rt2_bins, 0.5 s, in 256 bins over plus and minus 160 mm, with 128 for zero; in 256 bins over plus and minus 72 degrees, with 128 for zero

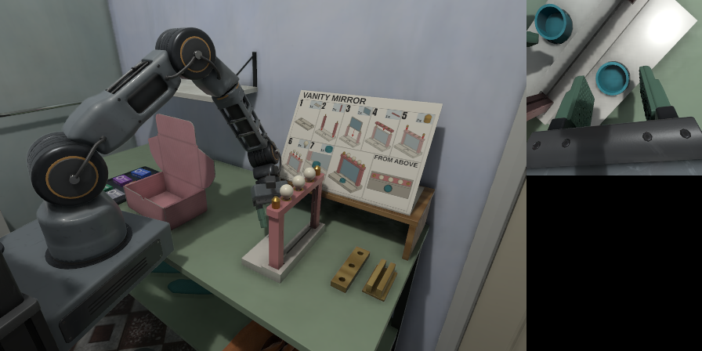R 378 -283 66, -46 -36 -81, -62 79 0, 55. Base. Camera -261 -525 523, 83 36 -42, 39 -92 -1

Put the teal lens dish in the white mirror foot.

0 137 175 159 128 128 128 107 128 128 128
